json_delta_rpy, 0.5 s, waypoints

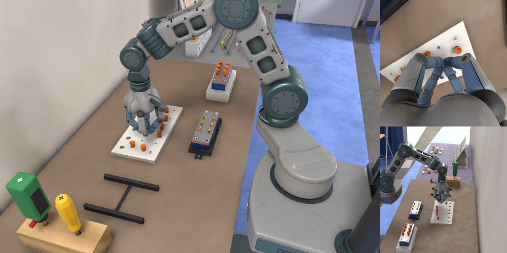R 540 -67 65, 0 -1 -100, 94 33 0, 7, tips 0 -13 157, 13 0 157, 0 13 157, -13 0 157. Base. Camera 164 562 654, 26 -73 -63, -94 -33 -1

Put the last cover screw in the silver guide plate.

{"arm": {"position": {"x": -150.9, "y": -23.9, "z": 25.0}, "rotation": {"roll": 0.4, "pitch": 0.5, "yaw": 21.6}, "grip": 0.00, "thumb": {"thumb_x": 0.0, "thumb_y": 3.7, "thumb_z": -2.1}, "index": {"index_x": -5.3, "index_y": 0.0, "index_z": -3.1}, "middle": {"middle_x": 0.0, "middle_y": -6.4, "middle_z": -3.2}, "ring": {"ring_x": 6.4, "ring_y": 0.0, "ring_z": -3.1}}}
